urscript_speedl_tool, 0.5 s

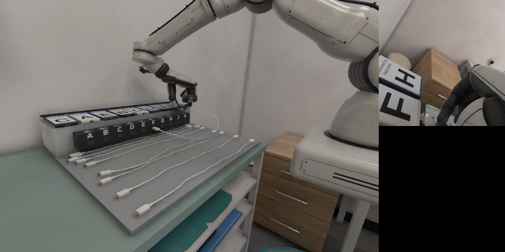R -10 153 818, 23 97 6, 81 -22 53, 0, tips 21 55 155, 27 71 157, 9 62 98, -14 58 87, -31 57 79. Base. Camera 254, 1 27 96, 100 -5 0

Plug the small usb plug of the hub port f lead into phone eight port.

speedl(in_tool([0.016, -0.002, 0.000, -0.06, 0.06, -0.04]), a=5)
rq_move(255)
set_thumb([0.000, 0.000, 0.000])
set_index([0.000, 0.000, 0.000])
set_middle([0.000, 0.000, 0.000])
set_ring([0.000, 0.000, 0.000])
set_little([0.000, 0.000, 0.000])
set_base([0.000, 0.000, 0.000])
